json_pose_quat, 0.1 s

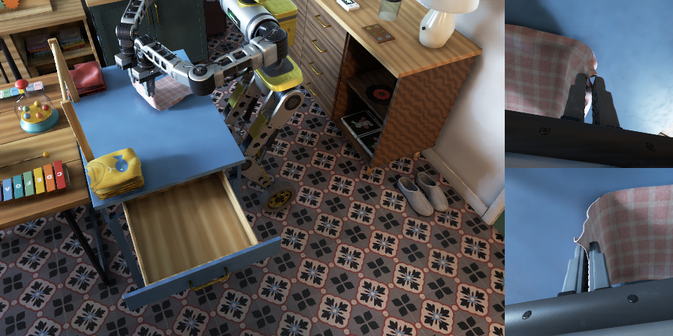R 516 -107 878, 7 4 -100, -93 -35 -8, 4. L 482 4 880, 11 3 -99, 93 35 11, 9. Base. Camera 680 1362 1949, -28 -59 -76, -90 43 0
{"right": {"position": [0.516, -0.107, 0.878], "rotation": [0.037, -0.821, 0.569, -0.016], "gripper": 0.004}, "left": {"position": [0.482, 0.004, 0.880], "rotation": [0.035, 0.567, 0.822, 0.043], "gripper": 0.009}, "base": [0.000, 0.000, 0.000]}

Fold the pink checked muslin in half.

{"right": {"position": [0.498, -0.112, 0.890], "rotation": [0.047, -0.818, 0.572, -0.021], "gripper": 0.006}, "left": {"position": [0.465, -0.001, 0.891], "rotation": [0.037, 0.568, 0.821, 0.051], "gripper": 0.005}}
